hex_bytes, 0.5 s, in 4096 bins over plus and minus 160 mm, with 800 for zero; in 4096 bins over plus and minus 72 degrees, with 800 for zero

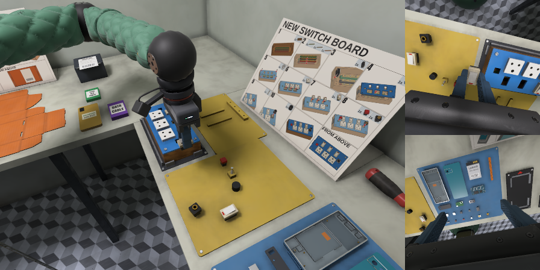R 251 256 38, 0 100 0, 42 0 -91, 110. L -65 382 408, 0 100 0, -41 0 91, 21. Base. Camera 489, -4 67 74, 100 6 0

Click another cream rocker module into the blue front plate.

7FD7F47FB7FD801800000705E5385E8058027F3FFF800800800
